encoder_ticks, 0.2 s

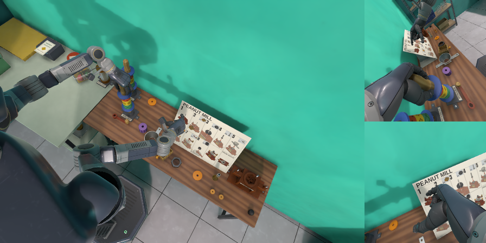R joints -64 43 112 88 22 -46 -20, 561 -159 242, 48 59 -65, 78 -63 -1, 62, tips 15 -5 124, 15 99 126, 6 44 74, -10 40 66, -21 39 60. L joints 34 52 -63 59 79 -76 -72, 548 142 265, 0 0 -100, -12 99 0, 25, tips 21 -27 124, 23 -68 125, 4 -66 124, -10 -41 57, -22 -41 52. Torso joints 833. Base. Camera 115 -370 1245, 41 14 -90, 50 -86 9
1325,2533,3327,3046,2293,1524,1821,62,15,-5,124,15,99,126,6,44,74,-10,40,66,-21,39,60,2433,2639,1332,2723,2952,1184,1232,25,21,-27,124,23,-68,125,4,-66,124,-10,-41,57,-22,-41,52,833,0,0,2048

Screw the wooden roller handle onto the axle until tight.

1323,2533,3328,3048,2294,1522,1821,62,15,-6,125,15,99,126,6,43,74,-10,40,66,-21,39,59,2357,2697,1340,2595,3020,1090,1029,10,17,-65,106,21,-46,118,5,-49,117,-11,-42,56,-22,-42,51,833,0,0,2048
